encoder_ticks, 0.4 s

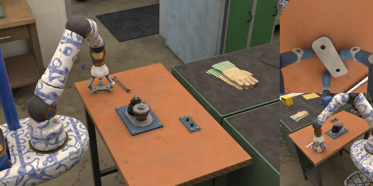R joints -22 36 29 105 -24 45 49, 387 321 7, 0 0 -100, 97 26 0, 57, tips 0 -37 138, 31 18 138, -31 18 138. Torso joints 508. Base. Camera -28 -1233 1078, 31 76 -57, 92 -39 -2
1796,2455,2378,3243,1776,2561,2602,57,0,-37,138,31,18,138,-31,18,138,508,0,0,2048

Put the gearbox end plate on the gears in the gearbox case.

1793,2458,2375,3244,1773,2555,2606,47,0,-32,133,27,16,133,-27,16,133,508,0,0,2048
